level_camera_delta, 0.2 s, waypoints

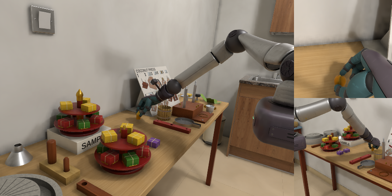R -17 348 1025, -47 83 -29, -52 0 86, 11, tips 15 29 124, 16 65 125, 6 44 70, -10 40 62, -21 39 56. Base. Camera 395, 2 25 97, 100 -7 0

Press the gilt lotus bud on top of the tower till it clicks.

R496470459500500500489t502514497i501488497m500500497r500500497l501500499 B500500500
